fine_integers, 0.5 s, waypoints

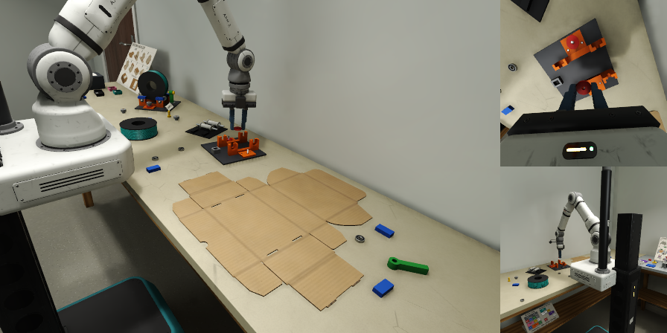R 562 -7 921, 0 1 -100, 89 -46 -1, 28. Base. Camera -55 -822 1294, 57 68 -46, 78 -62 5
56181,-668,92123,-26744,-16276,-38,2829,0,0,0

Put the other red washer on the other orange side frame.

56955,-6122,87895,-25905,-17756,19,24,-4,0,1
